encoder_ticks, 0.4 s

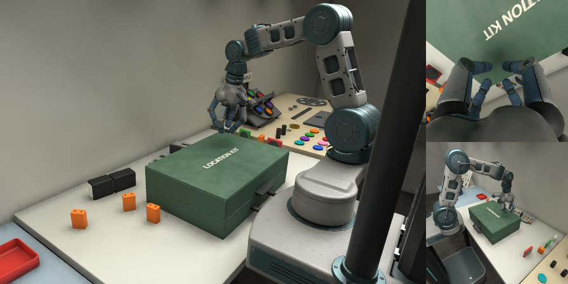R joints 91 -83 18 98 -2 56 -18, 479 -219 189, 15 0 -99, 97 20 15, 37, tips 0 -26 158, 28 0 158, 0 31 158, -31 0 158. Torso joints 591. Base. Camera -92 680 563, 53 -76 -38, -81 -58 4
3083,1108,2249,3166,2020,2680,1848,37,0,-26,158,28,0,158,0,31,158,-31,0,158,591,0,0,2048

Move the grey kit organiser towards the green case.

2984,1194,2346,3044,2028,2739,1666,30,0,-24,157,25,0,157,0,25,158,-25,0,158,591,0,0,2048
